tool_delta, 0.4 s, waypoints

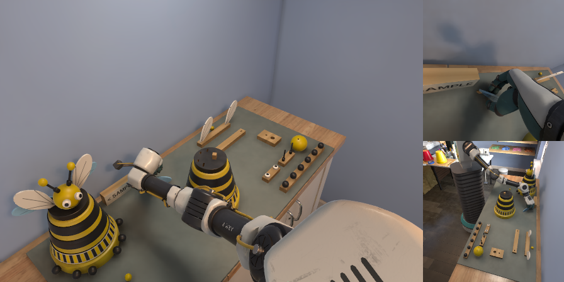R -249 888 852, -4 100 -1, -14 0 99, 22, tips 15 28 124, 24 65 125, 6 65 125, -10 40 66, -22 39 59. Base. Camera 928, -1 63 77, 100 1 0

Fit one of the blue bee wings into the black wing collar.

R499500500500500500486t500507500i500492500m500492500r500500499l500500500 B500500500
